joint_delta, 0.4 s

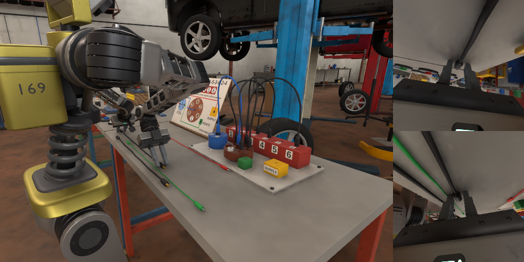R joints 82 -17 -120 81 98 -98 19, 274 7 16, -9 -61 -79, 99 -16 1, 22. L joints 83 75 -125 106 35 -80 -44, 354 531 16, 12 70 -70, -99 16 0, 27. Torso joints 474. Base. Camera -126 -638 355, 64 72 -28, 75 -67 -1

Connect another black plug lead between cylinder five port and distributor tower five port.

R499501499499499501498482 L499500502498505502495477 T499 B500500500
